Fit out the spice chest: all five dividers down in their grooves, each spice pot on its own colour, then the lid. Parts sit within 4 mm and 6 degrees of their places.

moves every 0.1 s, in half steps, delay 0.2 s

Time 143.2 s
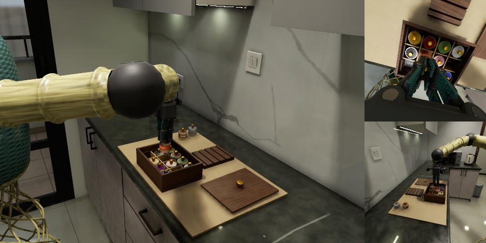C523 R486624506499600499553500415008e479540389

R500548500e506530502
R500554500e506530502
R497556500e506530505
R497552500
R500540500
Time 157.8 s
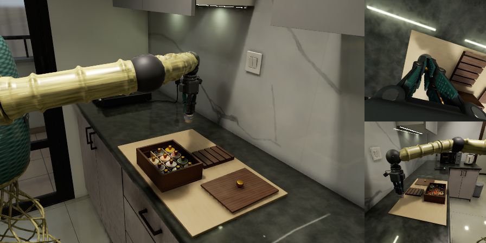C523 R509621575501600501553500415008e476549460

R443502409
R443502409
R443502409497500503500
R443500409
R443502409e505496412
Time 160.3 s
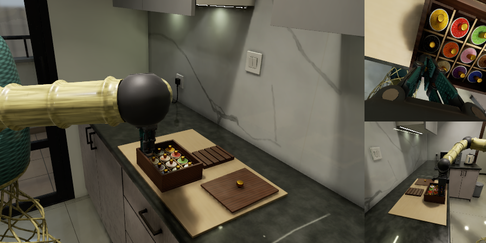C523 R468638510500600499553499415008e482548396

hold
hold
hold
R500500500500500500510
hold
hold
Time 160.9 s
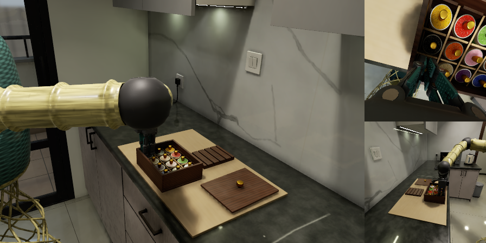C523 R468642510500600499553499415008e482549396

hold
R499488502
R499468502
R510456495500508500500
R529458488500520500500
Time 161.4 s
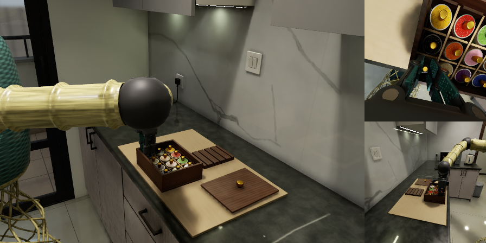C523 R468641510500600499553499415018e482549396

R554472477500530500500e493492468
R578486467500540500500e493502459
R595496460500546500528e492506457
R598498460500548500500
R595498460500546500500
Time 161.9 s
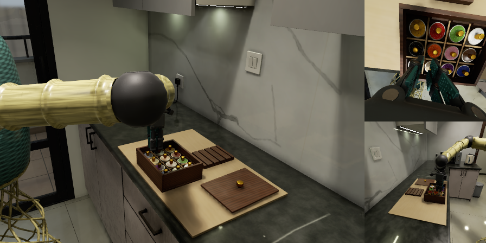C523 R479633505500600499533499406018e480545389

R595500460500546500500
R596500459501546498500
R598500460501548498500
R595498460500548497500
R594498462498546499500e499512492
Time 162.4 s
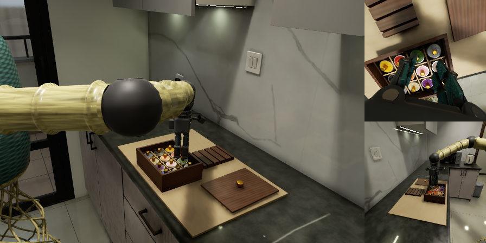C523 R505633494499600500490500401046e478546380

R596498461498546499500e500512494
R596500461501546498500
R595500460501546498500
R595500460500546497500
R592502463498546499500
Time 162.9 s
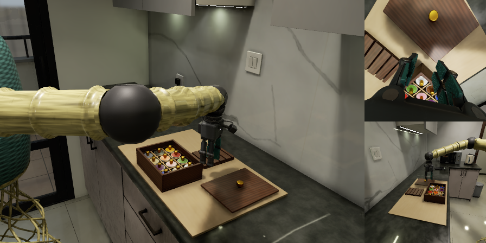C523 R529633484499600500452499412046e478548378

R585508465498544499500
R565514474500534497500
R537520484500520497500
R512516495500508497500
R502508501
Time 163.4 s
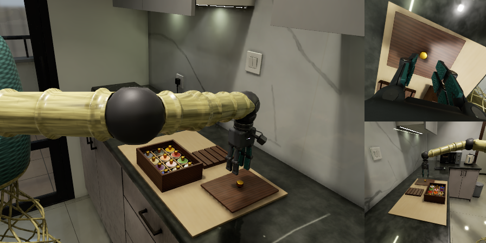C523 R555635472499600500419499442046e479551382

hold
R497498503500500500500
R499498502
R500508503500500500494
R500526503
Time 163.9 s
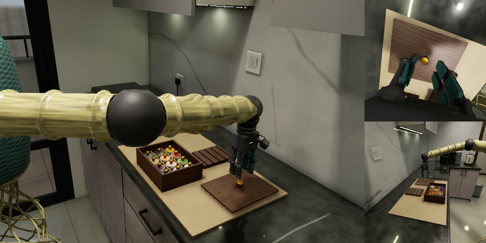C523 R556637472500600500416500445046e480552383

R500544503
R500556503
R499554502
R500536500
R500516500500500500460
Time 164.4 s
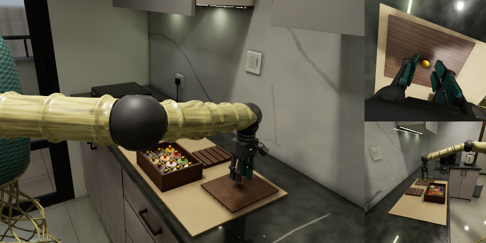C523 R557645472500600500416500445040e480556384

hold
hold
R500500500
hold
hold
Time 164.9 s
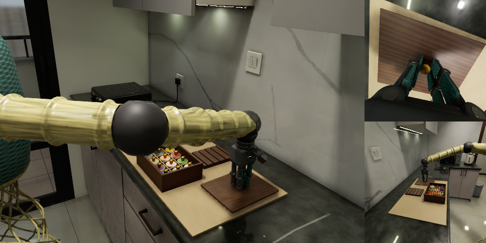C523 R557651472500600500416500445023e481559385

R500488500
R500464500
R499432502
R496404502
R489402504500492500500
R475420510500476500500
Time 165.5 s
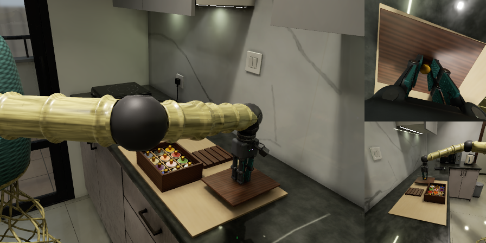C523 R557641472500600500416500445023e480555384

R459448517500460500500
R441472526500448500500e494492482
R428490528499442502500
R424496530499440502500
R424496530499438502500
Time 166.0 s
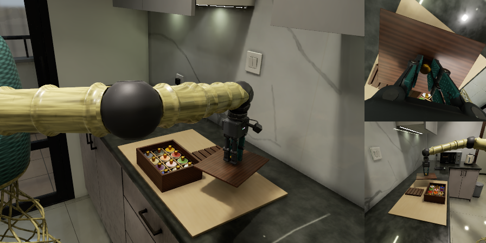C523 R547626476500600500439500421023e478547380

R423498531499438502500
R424498530499440502500
R424498530500440500500
R424496530502440501500
R424496530500440503500
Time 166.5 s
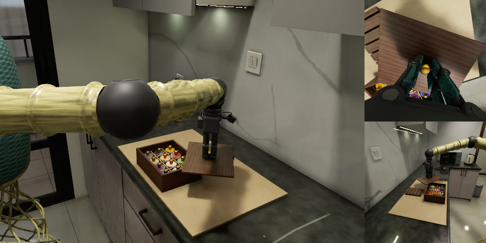C523 R528626484500600499487499401023e477546377

R428498528499442502500e503508505
R434502528500446500500e503506508
R448506521500458500500e503506508
R465508513499474502500e502504504
R484506507499488502500
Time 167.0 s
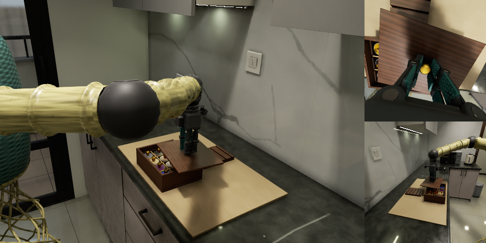C523 R509627491500600499541500409023e477546378

R495502503
hold
hold
R477498512
R454500523
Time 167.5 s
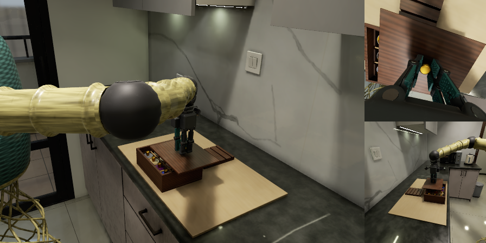C523 R504628493499600499552499415023e478547379

R439500532
R437504530
R455512522
R477518512
R490518505
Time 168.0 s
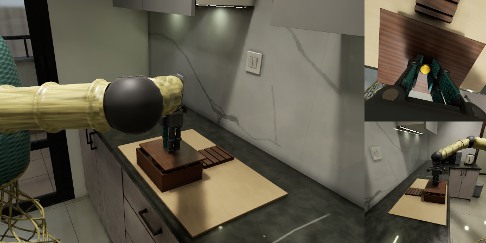C523 R492630500500600499552499415023e479546383

R496516502
hold
R500500500500500500500
hold
hold
R500502500500500500517
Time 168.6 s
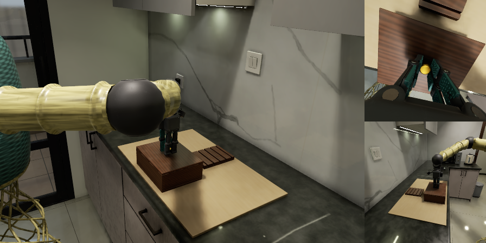C523 R490633500499600499552500415023e479547385

hold
hold
hold
R499488502
R499472502
R497448500
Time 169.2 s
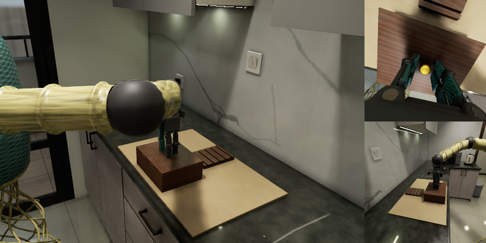C523 R490634500499600499552500415040e479547385

R494428498e492468488
R485414495e490464487
R472414492
R462422492500500500540
R458436490500498500540
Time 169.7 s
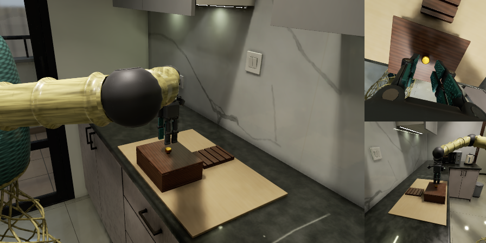C523 R488619500499600499552500415040e478541382

R464452490499500502540
R477470493499500502540
R489484498499500502531
hold
R499500502500500500500
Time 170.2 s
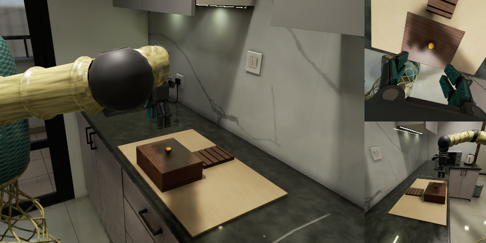C523 R479603497499600499552500415093e475532379

hold
hold
hold
hold
hold
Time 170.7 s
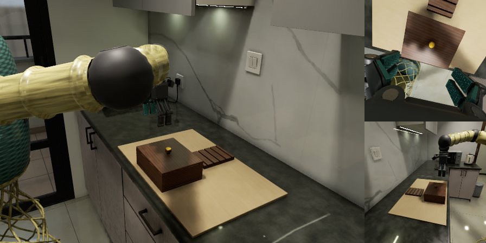C523 R479603497499600499552499415112e474531379

hold
hold
hold
hold
hold
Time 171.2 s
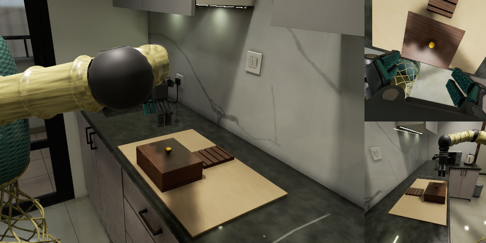C523 R479603497499600499552499415112e474531379

done
